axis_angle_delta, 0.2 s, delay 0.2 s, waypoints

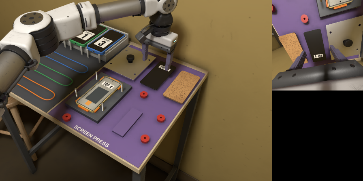R 886 -88 925, 0 1 -100, 9 100 1, 81. Base. Camera 217 -361 1471, 64 33 -69, 48 -87 3

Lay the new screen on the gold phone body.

position: 1.2 -0.7 0.0; rotation: -0.15 -0.92 0.36 0.6
base: 0.0 0.0 0.0
